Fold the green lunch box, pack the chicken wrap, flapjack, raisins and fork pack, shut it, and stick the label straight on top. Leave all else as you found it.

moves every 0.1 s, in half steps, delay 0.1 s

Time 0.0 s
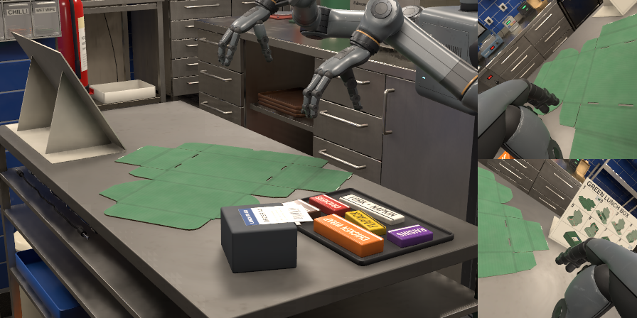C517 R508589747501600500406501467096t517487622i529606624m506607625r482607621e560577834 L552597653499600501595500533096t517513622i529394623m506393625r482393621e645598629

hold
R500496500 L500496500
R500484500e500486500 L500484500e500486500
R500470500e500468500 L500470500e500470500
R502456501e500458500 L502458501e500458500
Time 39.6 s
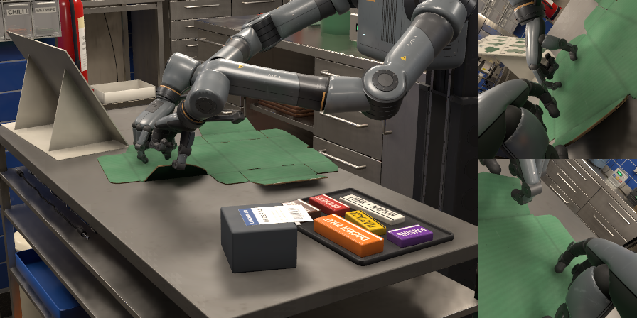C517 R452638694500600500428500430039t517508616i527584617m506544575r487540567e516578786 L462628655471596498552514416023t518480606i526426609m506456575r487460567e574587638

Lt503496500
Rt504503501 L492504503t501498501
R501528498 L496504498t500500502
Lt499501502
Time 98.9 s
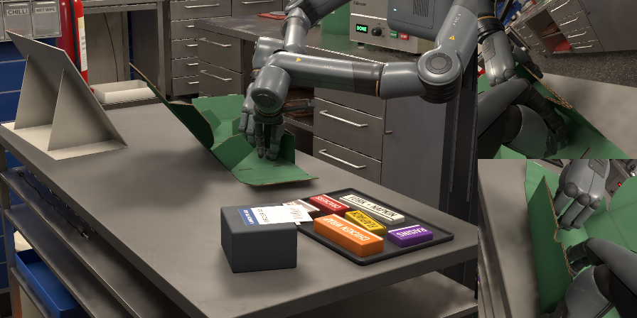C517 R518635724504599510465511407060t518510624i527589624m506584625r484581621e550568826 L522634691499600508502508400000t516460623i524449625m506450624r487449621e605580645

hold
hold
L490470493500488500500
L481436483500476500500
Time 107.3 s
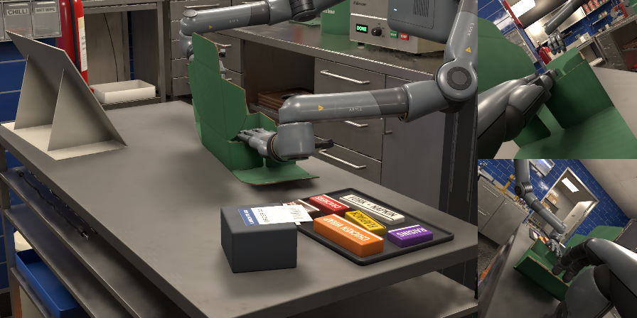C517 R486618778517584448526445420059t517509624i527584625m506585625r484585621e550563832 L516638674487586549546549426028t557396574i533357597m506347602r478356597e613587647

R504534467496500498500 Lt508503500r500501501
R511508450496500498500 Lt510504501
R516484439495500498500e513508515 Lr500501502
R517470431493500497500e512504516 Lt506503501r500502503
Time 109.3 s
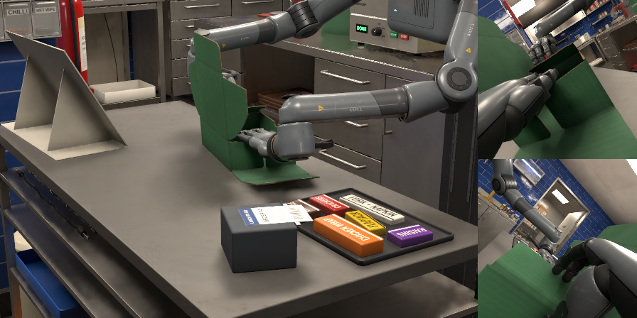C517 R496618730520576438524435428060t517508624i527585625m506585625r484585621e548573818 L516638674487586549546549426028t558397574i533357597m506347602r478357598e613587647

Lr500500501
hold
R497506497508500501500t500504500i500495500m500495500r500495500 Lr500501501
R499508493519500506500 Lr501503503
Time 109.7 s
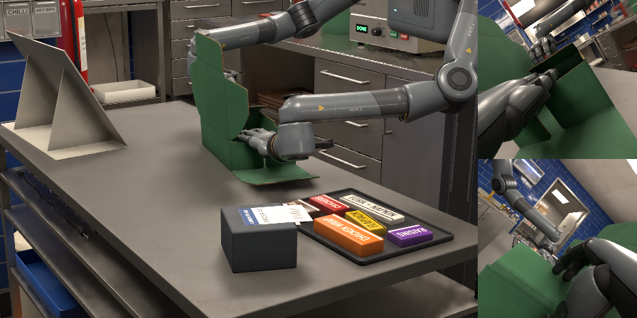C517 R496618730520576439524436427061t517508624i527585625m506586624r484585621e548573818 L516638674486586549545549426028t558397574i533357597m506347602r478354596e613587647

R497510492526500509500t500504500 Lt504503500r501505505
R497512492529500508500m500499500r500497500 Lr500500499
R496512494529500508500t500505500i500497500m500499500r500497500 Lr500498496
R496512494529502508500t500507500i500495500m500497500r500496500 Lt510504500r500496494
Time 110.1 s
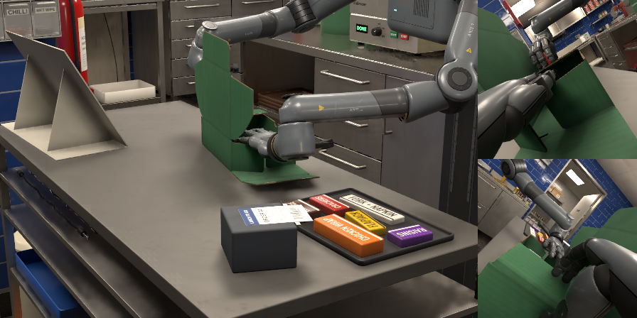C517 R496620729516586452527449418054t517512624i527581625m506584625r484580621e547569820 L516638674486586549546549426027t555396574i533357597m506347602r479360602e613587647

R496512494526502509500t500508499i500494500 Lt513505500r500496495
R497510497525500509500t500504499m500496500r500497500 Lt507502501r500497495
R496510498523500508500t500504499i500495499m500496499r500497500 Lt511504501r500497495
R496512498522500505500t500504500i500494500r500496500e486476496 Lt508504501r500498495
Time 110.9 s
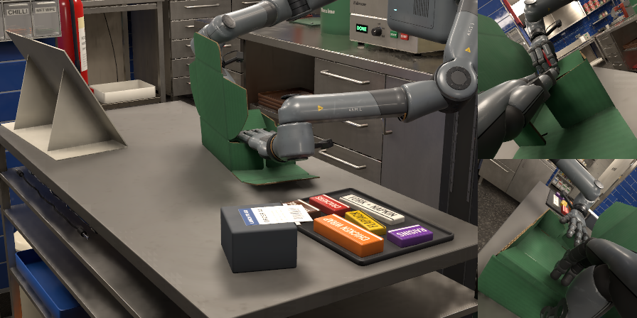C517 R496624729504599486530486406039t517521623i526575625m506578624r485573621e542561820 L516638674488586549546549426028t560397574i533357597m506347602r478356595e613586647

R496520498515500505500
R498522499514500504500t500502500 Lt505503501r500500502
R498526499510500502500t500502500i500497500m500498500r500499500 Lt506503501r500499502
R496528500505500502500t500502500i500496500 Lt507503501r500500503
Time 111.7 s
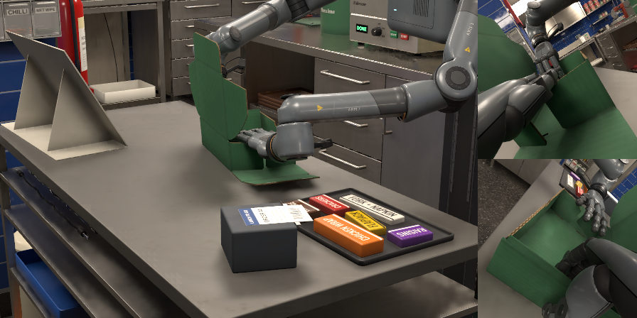C517 R495633730500600500531500405029t517526623i526570624m506573624r485571621e541561816 L516638674488586550546549426029t559397574i533357597m506347602r478355596e613586647

R496506505t500504500i500495500m500498500r500499500 Lt502501501
R495504507t500505499i500494499m500497500 Lr500501501
R493504506t500506499i499493499m500497500r500499500 Lr500499500
R493504506t500507498i499492498m500496499r500499500 Lr500500501
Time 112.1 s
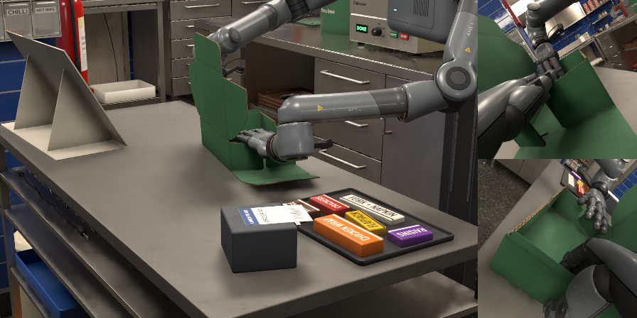C517 R495633731500600500531499405024t517529623i526569625m506571624r485570621e541561817 L516638674487586549546549426028t557397574i533357597m506347602r478355596e613586647

R494504508t501507498i499491498m500496499r500498500 Lr500501501
R494504508t501507498i499490498m500495499 Lt505502500
R495502507i499489498r500498500
Rt501507498i499489497m500495498r500498499 Lr500502503
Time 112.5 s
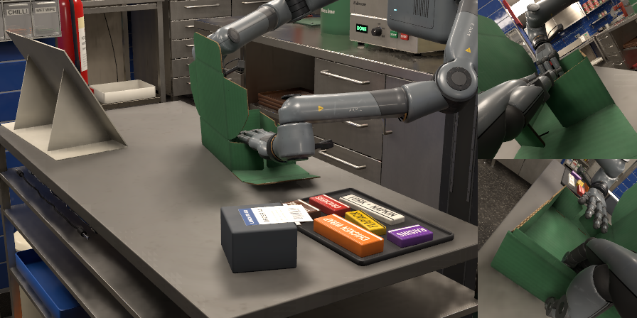C517 R495634732500600499531499405018t517533622i525568625m506569624r485569621e541562817 L516638674487586549546549426027t557396574i533357597m506347602r478354595e613587647

Rt501509498i499488497m500494498r500497499 L508526501t506503500r500503504
Rt501510497i499488496
Rt501510497i499487496 Lr501504504
R494502504t501511496i499486496m500494498 Lt508503500
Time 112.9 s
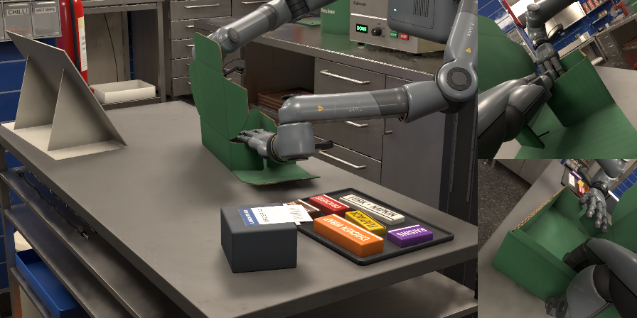C517 R495634732501600500531499405016t517534622i525567625m506567624r486567620e541562817 L516638673486586549546549426027t555396574i533357597m506347602r478355597e613587647

Rt502512496 L510524502
Rt502513496i499486496m500494498 L509508504r500501500
Rt502514496i499486496m500494498r500498500 L509486504e517496486
Rt502515495i499486496m500494498 L513464510t506502500r500501501
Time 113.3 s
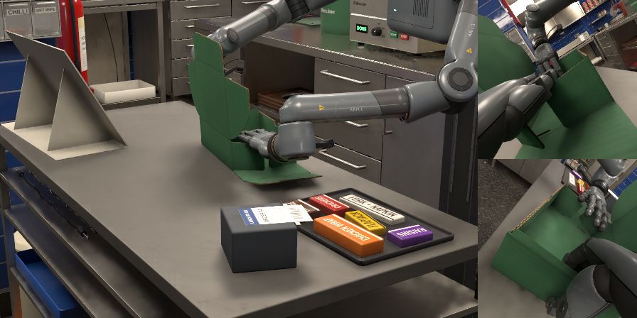C517 R494634733500600500531500405014t517535621i525564624m506566624r486567620e541562817 L517638674487587548546548425029t560397574i533357597m506347602r478358599e614587647

Rt503517494i499485495m500493498r500498500 L522448519t501500500r500499500
Rt503518494i499485495r500497499 L532448536502502495500t496498500r500499499
L537452551504504486500t495498500r500498498
L531462573509508475500t498499500
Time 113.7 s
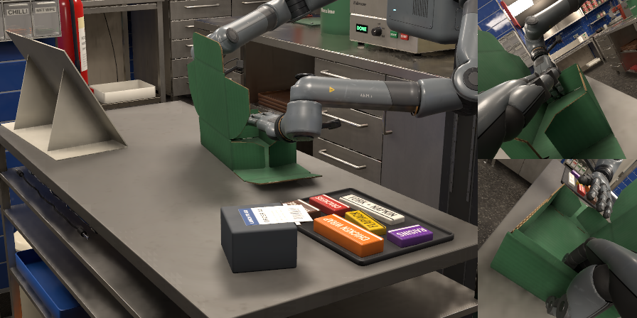C517 R494634733501600500531500405013t517535622i525564624m506565624r486566621e541561817 L521629678489587548546547425030t562398574i533357597m506347602r478357599e621586643

L523470593513512466500t499500500
L517474601515514461500t498499500
L516474603514514458500t498499500
L517474599513512460500
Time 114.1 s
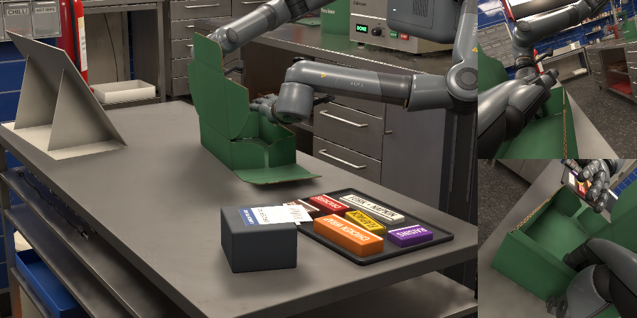C517 R494634733501600500531500405012t517536622i525564624m506565624r486565620e541561817 L528621699516582555551541425028t559397574i533357597m506347602r478356597e619587645

L516476597512512462500t501500500
L506490586510508472500
L491504575507506484500
L481518564503502493500
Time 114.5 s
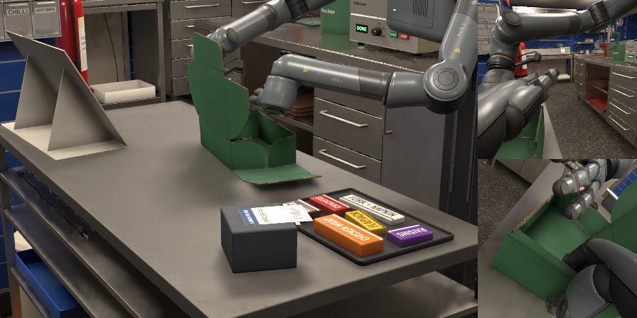C517 R494634733500600500531500405012t517536622i525564624m506565624r486565620e541561817 L531617719539570559555534423029t560397574i533357597m506347602r478356597e610587651

L475524557t498499500
L477526542e471498527
L483524528e479498517
L492524514t501500500
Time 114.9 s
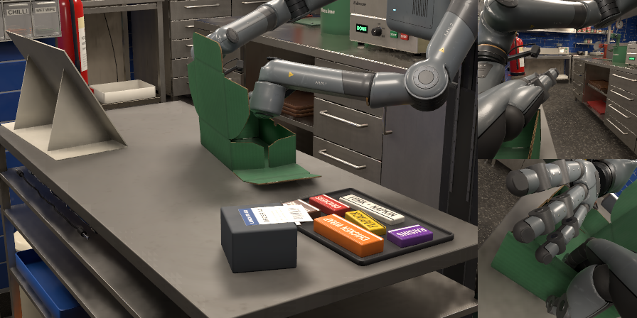C517 R494634733500600500531500405012t517536622i525564624m506565624r486565620e541561817 L526622730542569560555533423028t559397574i533357597m506347602r478356597e603588658

L498528505
L499528502
L500528500t499500500
L501534498
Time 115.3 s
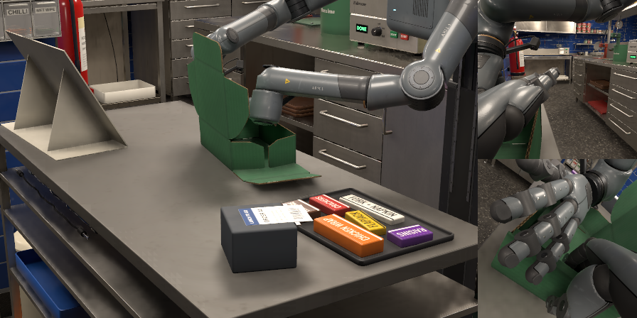C517 R494634733500600500531500405012t517536622i525563624m506565624r486565620e541561817 L525627732540569560554535424029t561398574i533357597m506347602r478353594e601588661

Rt504518493i499485495m500493498r500499500 L501538498r500502503
L502534496t497499500
L502524496r501506508
Rt505518493r500499500 L502514495r501507510
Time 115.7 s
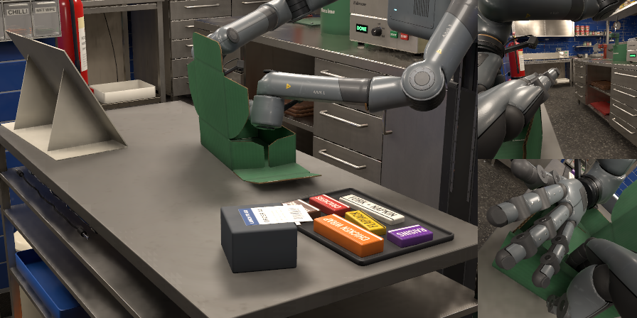C517 R494634733500600500530500405007t516537621i525560624m506561623r486564620e541561817 L525629732536570561552539424029t560398574i533357597m506347602r477348587e601589662

Rm500495498 L502504496r501508512
Ri499487495r500499500 L502500496r501509512
Rt504518493r500499500 L502500496
Lr501510512
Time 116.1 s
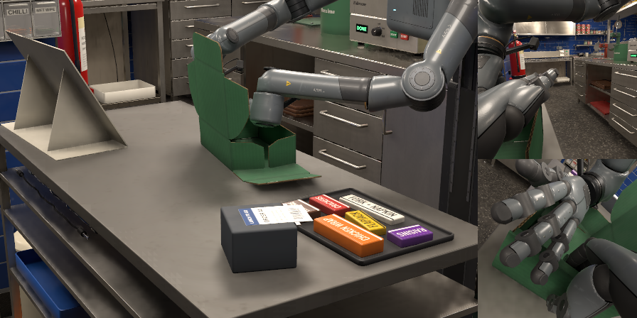C517 R494634733500600500531500405006t517537621i525559624m506561623r486563620e541561817 L525628732537570561553537424029t559397574i533357597m506347602r478351591e602589661

Lt499499500r501510511
Lt499499500r501510511
hold
Lt500500501
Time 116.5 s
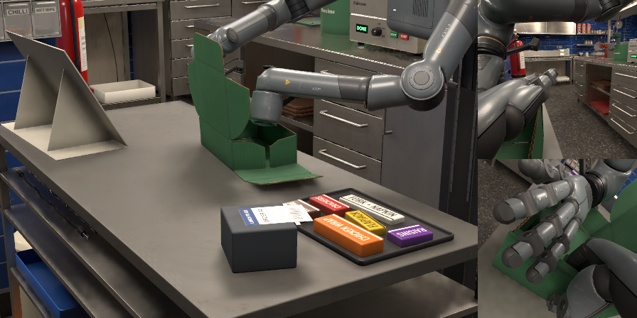C517 R494634733500600500531500405006t517538621i525559624m506561623r486563620e541561817 L525627732538570560554536424028t558397574i533357597m506347602r478356597e601589661

Lt501501500r501508508
Rt504516494i499488496r500499500
Rt504513496i499490497m500496499 L507522499t499499500
Rt504511497i499491497m500497499 L507534499r501506506
Rt503510497i499492497 L508542497
R501502498500500500500t503509497m500498499 L506548496
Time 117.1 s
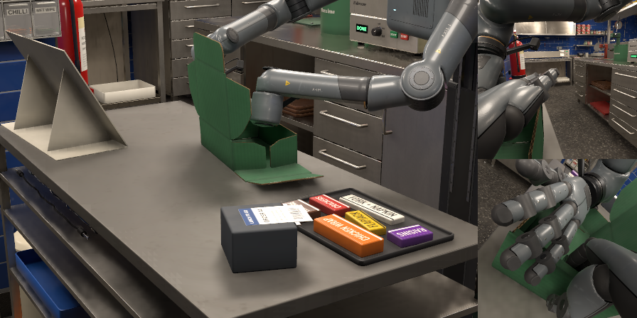C517 R494634733500600500531500405006t517538622i525558624m506560623r486562620e541561817 L524628732537570561553538424028t559397574i533357597m506347602r478356596e601589662

Ri500495498m500499500 L506546496t499500500r501508510
Rt503509497 Lr501511513
hold
Lr502515518
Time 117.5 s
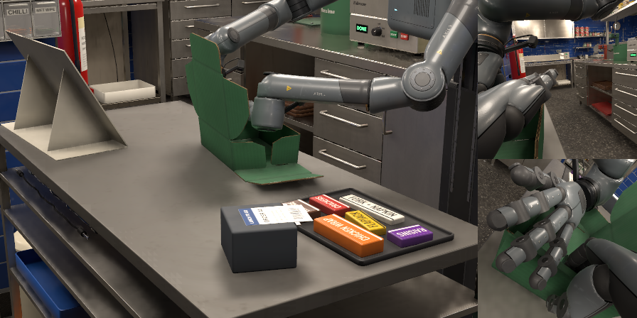C517 R494634733500600500531500405006t517537622i524558624m506560623r486562620e541561817 L525630732534571562551541425028t558397574i533357597m506347602r477350589e602590663

Rt503508498i500496499 Lr502515518
R498502499t501503499i500498500 L503530497r502517519
R498500499t500499500i500501500m500501500 L505526498493498477500r502518519
Rr500501500 L504522500r502519519
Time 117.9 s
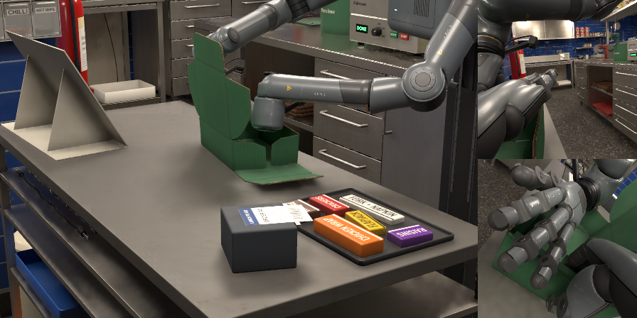C517 R494634733500600500531500405006t516536622i525558624m506560624r486562620e541561817 L524630732534571562551541425028t558397574i533357597m506347602r477350590e602590663

R498500499t500499500i500502500m500503500r500503500 L504520500493498477500r502517517
R496498500t500499500i500503500m500503500r500504500 L504518502494498478500r502516515
Rt501496500i500505500m500505500r500505500 L504516502r502514514
R496498500t501488500i501511500m500510500r499509501 L504516500495498482500r502514513
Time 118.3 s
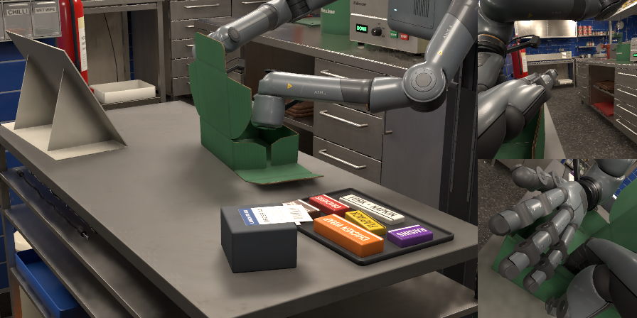C517 R495633733500600500531500405012t516533623i525560624m506562623r486565620e541561818 L524629732534570562554540426028t558397574i533357597m506347602r478357598e602590662

R497498501i501510501m500508501r499507501
R497480501t500492501 Lr501511510
R497456501i500503501m500502501r500501500
R496426500e492464518
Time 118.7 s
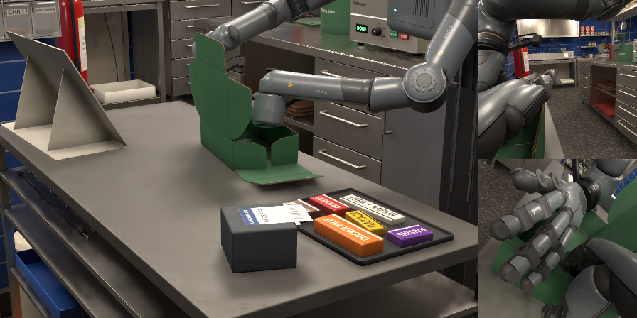C517 R495631733500600500531500405032t517522623i526571625m506571624r485573621e541560818 L524628733534570563555539426028t558397574i533357597m506347602r479360601e603590662

R495404502t500503500i500498500m500499500r500498500e492456523 Lr501509509
R484412526488508497500t500507500i499493500m500495500r500495500e506464542 Lr501508508
R467436555474516495500t500506500 L505522498r501508508
R451464586463524495500t500505500i499494500m500495500r500495500 Lr501508508
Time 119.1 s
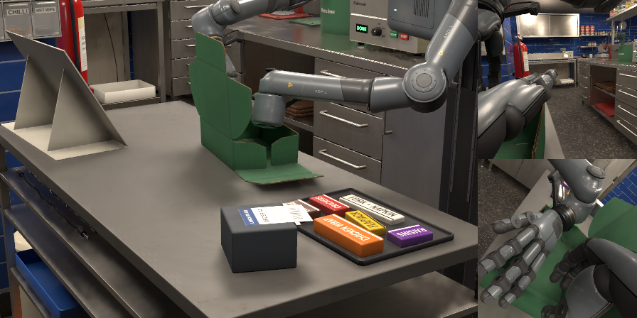C517 R493613734500600497529497404029t517524624i526569625m506570625r485571621e540553824 L524628733535570563555539426028t558397574i533357597m506347602r478358599e603590662

R442480601455528493500t500504500i499493500m500495500r500495500 Lr501507508
R438488606453530492500t500504500i499493500m500495500r500495500 Lr501507507
R438490597453530492500t500504500i499493499m500495500r500495500 Lr501508508
R435500552457522494500t500504500i499493499m500495500r500495500e511534494 Lr502513513
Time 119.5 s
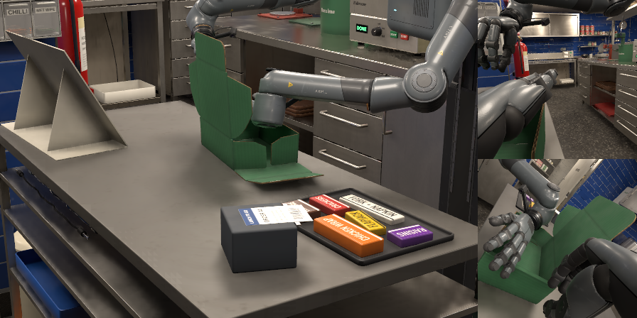C517 R483606753500594467509467406016t517530624i525561625m506564625r486564621e550554838 L524628733534570563555539426028t558397574i533357597m506347602r478355596e603590662

R430512500463514495500t500505500i499494500m500495500r500495500e481538450 Lr502513512
R424520454469508497500t500505500i500495500m500495500r500495500e458540412 Lr501508507
R428526425474502500500t500505500m500495500r500495500e446530384
R453524418480498500500t500505500m500495500r500495500e455516393 Lr501506505
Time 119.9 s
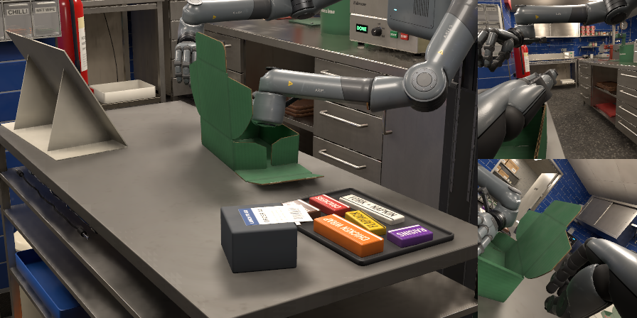C517 R470605757498583444497444417005t517535624i524554625m506558625r486559621e548562829 L524627733534570563555539427028t558397574i533357597m506347602r478358600e603590662

R483516425487498501500t500505500m500495500r500495500e474510430 Lr501506505
R507508440494496499500t500503499i500498499m500499499 Lr501506505
R521504452t502514495i499492497m500496498 Lr501507505
R517504470500498500500t503523490i499487494m500494497 Lr501507505
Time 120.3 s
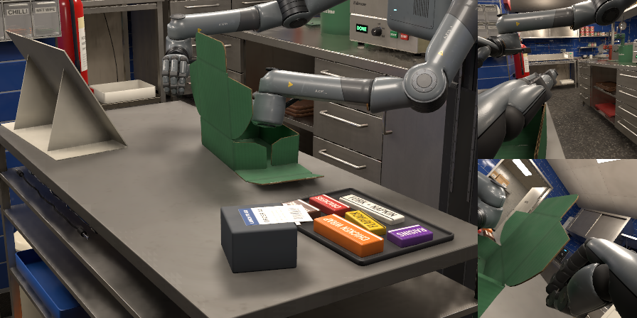C517 R464608739499574433499433426000t517540624i524552625m506552625r487552621e541565813 L524627733534570563555540426028t558397574i533357597m506347602r478357598e603590662

Rt502514495i499492497m500496499 Lr501507504
Rt501504499i500496499m500499500 Lr501505504
Rt501500499i500498499m500501500
Rt501501499i500498499
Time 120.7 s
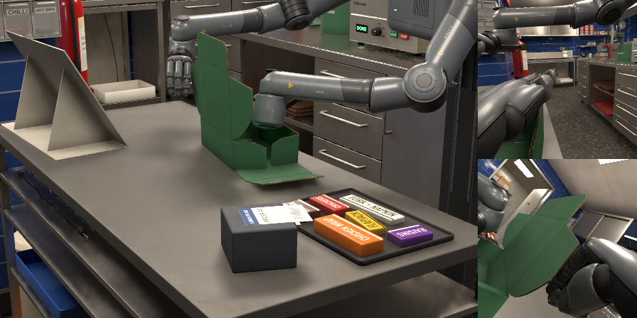C517 R467608736500574433499433426000t516542623i524552625m506551624r487552621e542566814 L525629733535570562555538426028t558397574i533357597m506347602r478358597e603590662

Lr500501502
R496502500m500499500 Lr501505506
R494504499m500499500 Lr500502503
Lr501507508
hold
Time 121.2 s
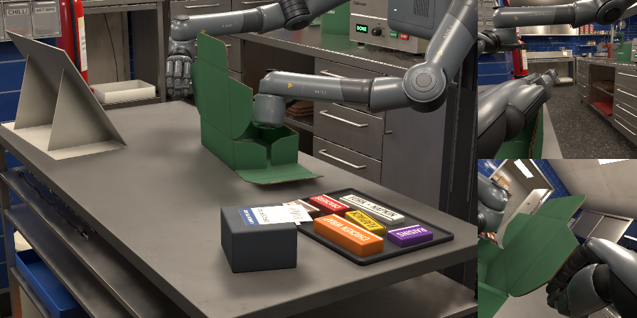C517 R466608736500574433499433426000t516541623i524552625m506551624r487552621e542566813 L525629733536570562555538426028t558397574i533357597m506347602r478355595e602590662

Lr501507509
R496504500 Lr501504506
Lr501505507
R507500505500492500500 Lr501508509
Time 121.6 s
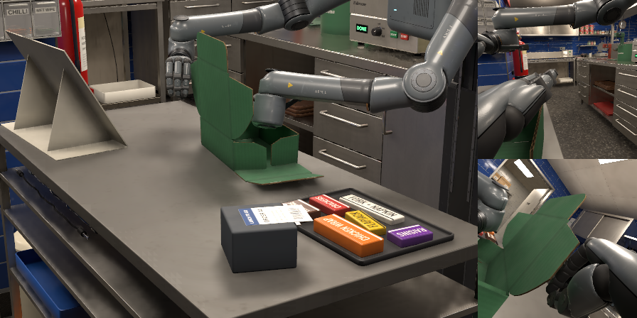C517 R466608736500574433499433426000t516541623i524552625m506551624r487552621e542566813 L524628733536570562555538426028t558397574i533357597m506347602r478354594e602590662

R521498516500478500500 Lr501509510
R532496523500476500500 Lr501510511
R535496520500482500500
R538494517
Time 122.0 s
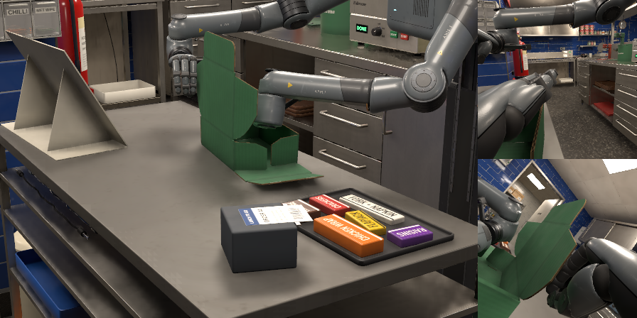C517 R472607739508574433509433426000t516541623i524552625m506551624r487552621e542565813 L524628733535570562555538426028t558397574i533357597m506347602r478355596e602590662

R540492513500502500500e533508565 Lr501509510
R541490505500508500500
R544486495501510498500
R540482485499510497500
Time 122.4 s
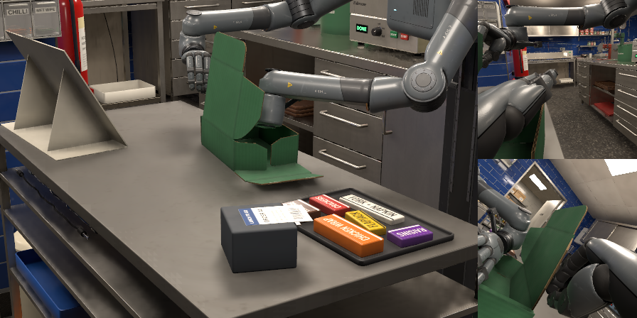C517 R479606741507574434509433426000t516541623i524551624m506551624r487552621e548567825 L524628733535570562555538426028t558397574i533357597m506347602r478355597e602590662

R535480476498510499500
R527480468500514500500
R519478462500516500500 Lr501509510
R510480456498526499500t500503499
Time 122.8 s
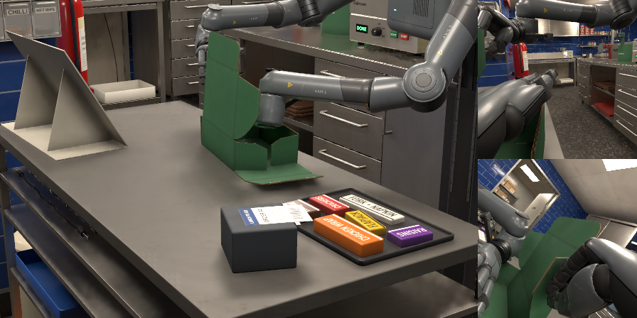C517 R488601736501575434501434425000t516540623i524551624m506551624r487552621e554567834 L524628733535570562555539426028t558397574i533357597m506347602r478355597e603590662

R503484453498538499500e512476532 Lr501509509
R503490464498534499500t501502499 Lr501508509
R500494480i500499500 Lr501508508
Rm500502501 Lr501509509
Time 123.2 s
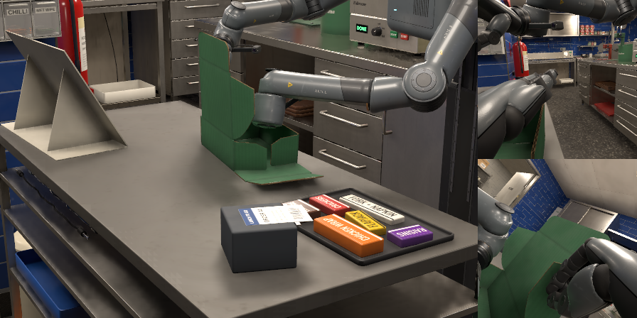C517 R489598729487574434485433427000t516540623i524551624m506549623r487552621e557563840 L524628733535570562555538426028t558397574i533357597m506347602r478355596e603590662

hold
hold
R491504516502488501500t500503500
R480506546504466500500
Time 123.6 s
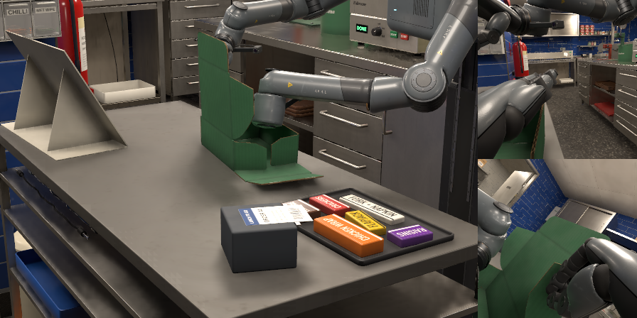C517 R489598729487574434485433427000t516540623i524551625m506549623r487552621e557562840 L524628733535570562555538426028t558397574i533357597m506347602r478357598e603590662

R471506570512458499500
R467504580522464499500t501503499
R484506580538480499500i500498499 L503512497r501508508
R514512578550498500500e503426547 L504496495r501507508
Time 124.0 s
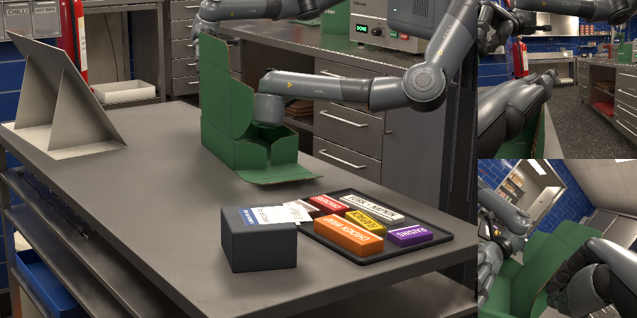C517 R485599741502580440503440420000t516540623i524552625m506551624r487552621e553562836 L524628733535570562555538426028t558397574i533357597m506347602r478357598e602590662

R534516576558508502500e517414560 L506474496
R541518575560510502500e522410554 L503450497
R534516561549508502500 L505442478495500498500r500501501
R522510538532504501500 L508452447489498506500r500496496
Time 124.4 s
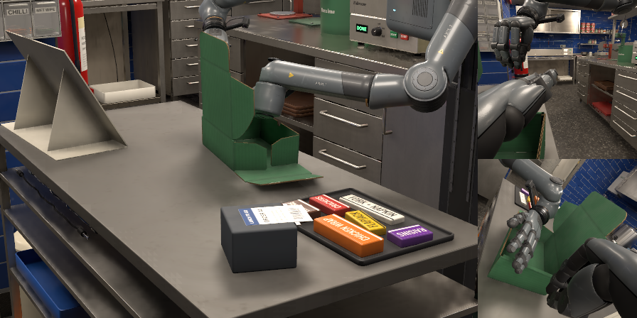C517 R492603761501598480501480402000t516541623i524552625m506551624r487552621e556546847 L525621732538570561557534425028t558397574i533357597m506347602r479363605e603589660

R510506517517502501500 L514466419484498512500r499495495
L516474400479498519500r499495494e541476433
L520478391478498521500r500496495
R500500500 L520478389478498521500
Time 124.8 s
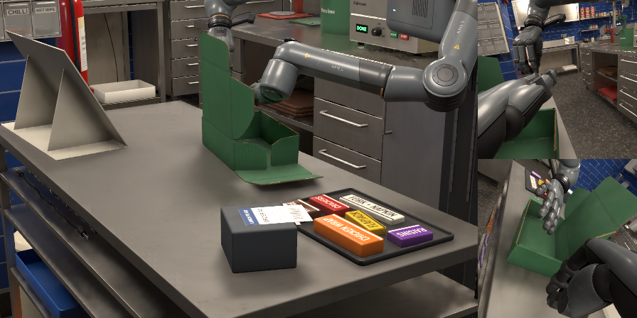C517 R494604765500600491500491400000t516541623i524552625m506551624r487552621e557540849 L527614714528581551554530422028t558397574i533357597m506347602r478358599e609585648

L520478391478498521500
L517480392477498523500
L518480390475498522500
L520480391476498520500
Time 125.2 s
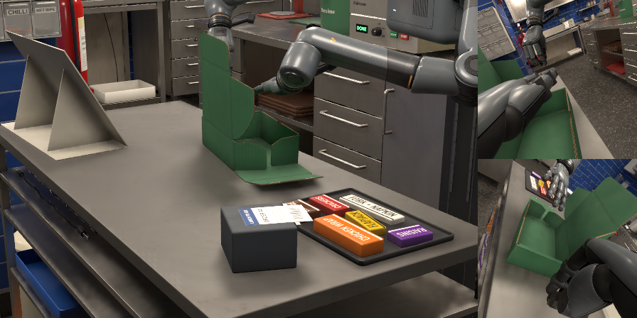C517 R494604765500600491500491400000t516541623i524552625m506551624r487552621e557540849 L531610689512592537551526418028t558397574i533357597m506347602r478356597e621580636

L520480391478498521500
L519482393477498523500
L515484406479498519500
L511488431485498513500
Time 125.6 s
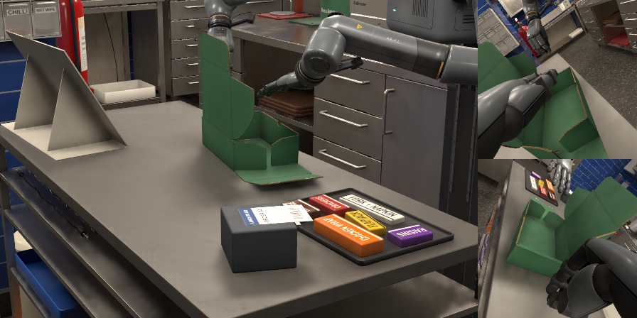C517 R494604765500600491500491400000t516541623i524552625m506551624r487552621e557540849 L534606665496598520550520415028t558397574i533357597m506347602r478356597e632573629

L506494461490500507500
L502498486
hold
hold
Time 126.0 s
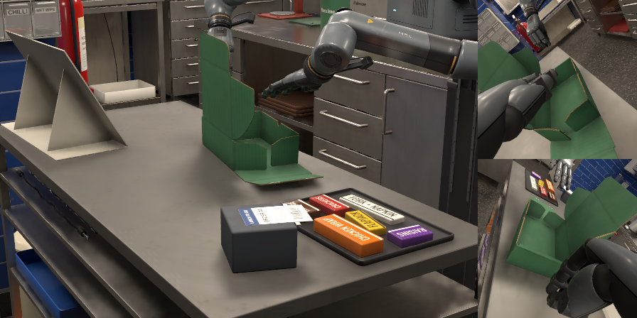C517 R494604765500600491500491400000t516541623i524552625m506551624r487552621e557540849 L535604658491599515549517414028t558397574i533357597m506347602r478356597e637571627

L500500500
hold
hold
R504498500 L502498501
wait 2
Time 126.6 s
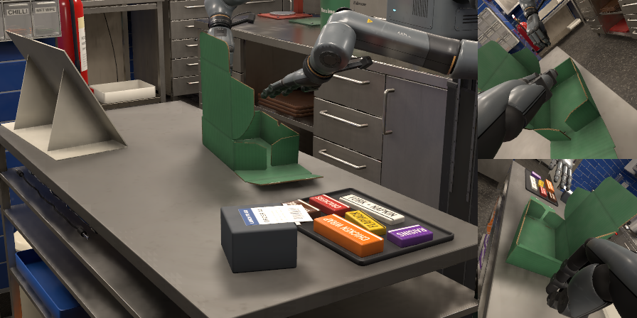C517 R494604765500600491500491400000t516541623i524552625m506551624r487552621e557540849 L535604658492599515549517414028t558397574i533357597m506347602r478356597e636570627

L502500501
hold
Rt500503499
Rt501504500 Lt507505503i500503504m500501501
Lt521525516i499511512m500507507r500504504
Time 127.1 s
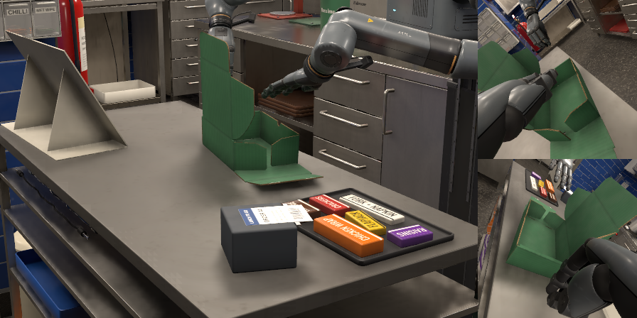C517 R494604765500600491500491400000t516541623i524552625m506551624r487552621e557540850 L535604658492599515549517414028t558397574i533358597m506347602r478356597e637570627

Ri500497499 Lt518554534i497526522m500521516r501512511
Rt501503499 Lt490580544i497528520m500531517r503527520
Ri500497499 Lt446589534i498519512m500534514r503524516
Lt446563516i499510505m500523507r502522512
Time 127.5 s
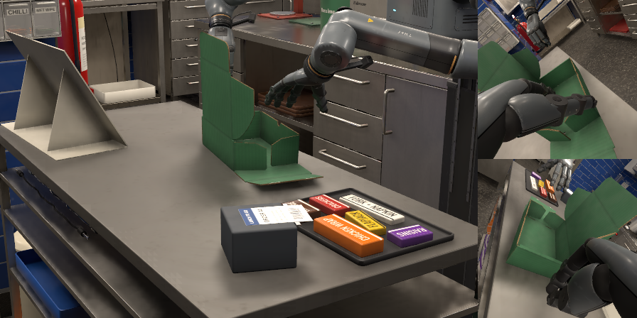C517 R494604765500600491500491400000t516541624i524552625m506551624r487552621e557540850 L536604658492599515549517414067t569463616i530384619m506374620r480375613e637570627

Li499508503m500513503r501513505
Lt488514497r501508503
Lt492507497i500503501
Lt494503499i500501501
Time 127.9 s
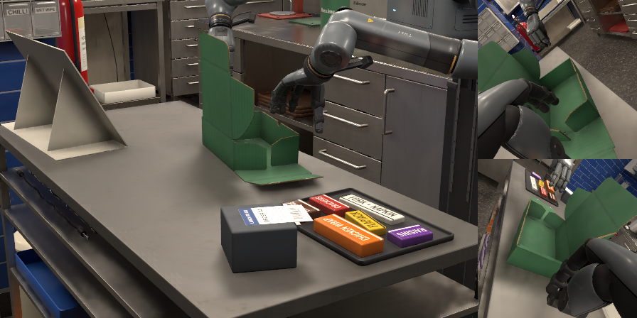C517 R494604765500600491500491400000t516541623i524552625m506551624r487552621e557540850 L536604658492599515549517414096t523511623i529394623m506393624r482392621e637570627

R503500493t500502499i500498500 L499500502502498501500t495496501i499508502m500503500r500503500
R518504453501492503500t500495500i500505501m500507501r499507501 L494502508505490504500t498489502i499514502m500509500r501509500
R534508412504486506500t500482501i501516501m500515501r499515501 L488506517509484510500t499486501i499514501m500512500r501512500
R542508390506482507500t500473501i503527501m500525501r498526500 L487508519510482511500t500488500i499510499m500512500r501512500
